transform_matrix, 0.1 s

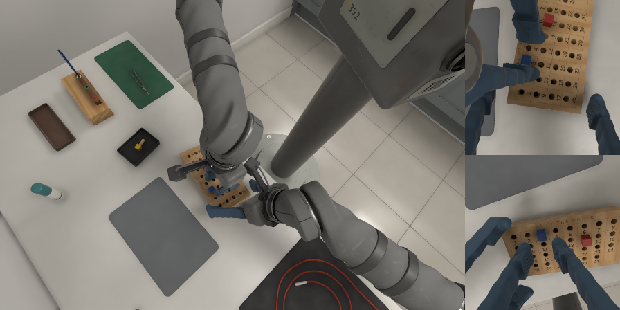R 491 147 896, 8 2 -100, 21 -98 0, 27. L 460 193 866, 31 -39 -87, -95 -21 -24, 124. Camera 554 291 1468, -21 -32 -92, -93 36 8
right matrix: 0.974 0.208 0.084 0.491 0.208 -0.978 0.018 0.147 0.085 0.000 -0.996 0.896; gripper: 0.027
left matrix: 0.083 -0.948 0.307 0.460 -0.895 -0.207 -0.395 0.193 0.438 -0.242 -0.866 0.866; gripper: 0.124

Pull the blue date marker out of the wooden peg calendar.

right matrix: 0.974 0.208 0.085 0.495 0.208 -0.978 0.019 0.148 0.087 -0.001 -0.996 0.884
left matrix: 0.083 -0.947 0.310 0.461 -0.895 -0.208 -0.395 0.188 0.438 -0.244 -0.865 0.839
